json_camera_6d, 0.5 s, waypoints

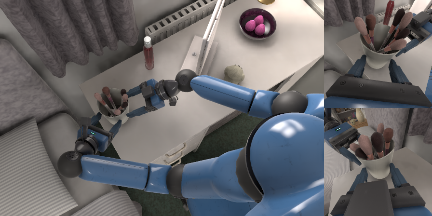R -116 -11 966, -88 35 32, -23 -91 35, 65. L -183 43 944, 31 -51 80, 92 36 -13, 66. Camera 982, 0 -36 -93
{"right": {"position": [-0.116, -0.011, 0.966], "rotation": [-0.416, -0.232, -0.879, -0.234, -0.907, 0.350], "gripper": 0.065}, "left": {"position": [-0.183, 0.043, 0.944], "rotation": [0.217, -0.782, -0.585, 0.925, 0.356, -0.134], "gripper": 0.066}}

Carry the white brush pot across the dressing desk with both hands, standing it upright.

{"right": {"position": [-0.115, -0.009, 0.946], "rotation": [-0.411, -0.222, -0.884, -0.262, -0.900, 0.348], "gripper": 0.064}, "left": {"position": [-0.170, 0.033, 0.933], "rotation": [0.227, -0.771, -0.595, 0.911, 0.384, -0.150], "gripper": 0.064}}
